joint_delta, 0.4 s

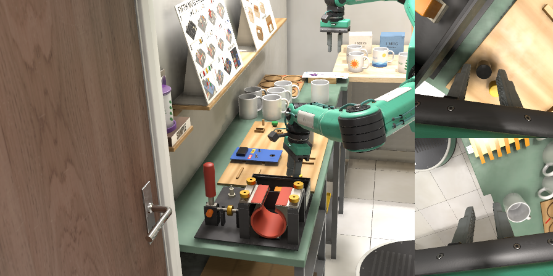R joints 143 63 -125 120 115 -92 -35, 454 -329 285, 0 -1 -100, 100 -8 0, 28. L joints 98 72 -112 127 75 -77 93, 456 354 44, 11 8 -99, 58 -82 0, 40. Torso joints 567. Base. Camera 69 1851 849, 38 -84 -39, -92 -38 -7

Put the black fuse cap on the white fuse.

L479496494495479518507500 B500500500
